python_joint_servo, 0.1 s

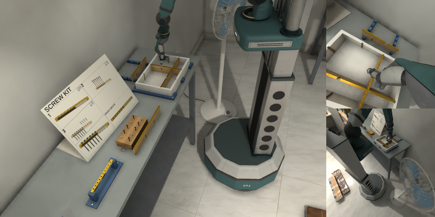R joints 6 50 109 18 28, 499 -16 942, -45 33 -83, 70 -45 -56, 0, tips 58 54 113, 20 37 113, 5 43 114. Torso joints 823. Base. Camera 351 1278 1837, 11 -71 -70, -99 -7 -8
arm.servo_j([0.104, 0.877, 1.895, 0.310, 0.491])
arm.gripper.move(0.000)
arm.move_thumb(0.058, 0.054, 0.113)
arm.move_index(0.020, 0.037, 0.113)
arm.move_middle(0.005, 0.043, 0.114)
torso.move(0.823)
base.move(0.000, 0.000, 0.000)

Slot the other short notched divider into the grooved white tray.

arm.servo_j([0.100, 0.907, 1.796, 0.412, 0.810])
arm.move_thumb(0.053, 0.048, 0.116)
arm.move_index(0.020, 0.041, 0.116)
arm.move_middle(0.004, 0.043, 0.114)
base.move(0.000, 0.000, -0.001)
